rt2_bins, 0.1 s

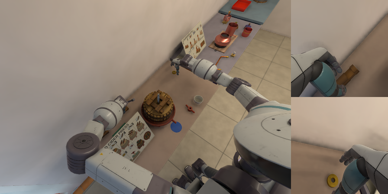R 851 -558 57, 5 -1 -100, 94 -35 5, 112, tips 21 -8 153, 30 124 155, 6 124 154. L 817 138 82, -13 10 -99, -99 8 14, 40, tips 21 -28 153, 30 -88 155, 6 -88 155. Base. Camera 244 264 1104, 44 -30 -85, -64 -77 -6

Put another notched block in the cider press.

0 128 128 128 128 128 128 15 128 128 128 128 128 128 128 128 128 131 127 127 132 119 138 168 128 128 128 128 128 128 128 128 128 128 128 128
